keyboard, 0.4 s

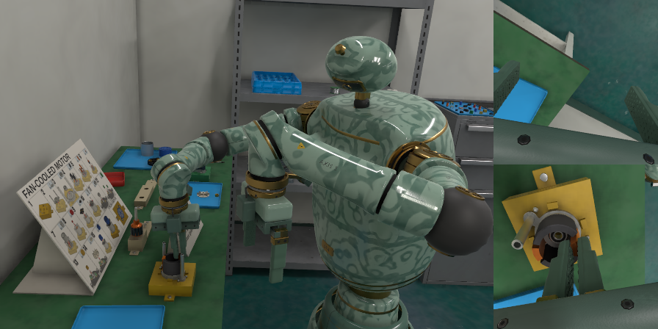R -138 580 964, 10 100 -1, 100 -10 2, 7. L 45 403 670, 0 100 0, 35 0 -94, 110. Base. Camera 672, 2 33 94, 100 -5 0

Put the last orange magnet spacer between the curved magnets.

R> d1 f7 w1 x3
